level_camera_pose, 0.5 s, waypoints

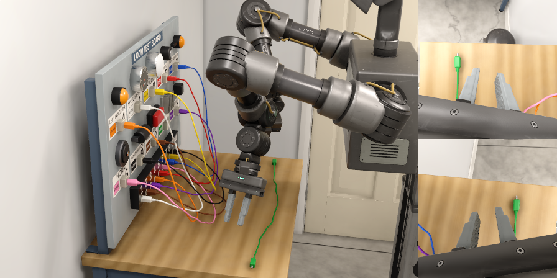R 175 786 1864, -9 85 51, 99 2 14, 27. L 68 783 1328, -24 86 -45, -91 -4 42, 27. Base. Camera 890, 0 39 92, 100 0 0
R544697716491585551599502514027 L517696582476586455409496542027 B500500500

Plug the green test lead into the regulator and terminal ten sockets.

R557711714509574566599500487027 L531710579486574435402500520027
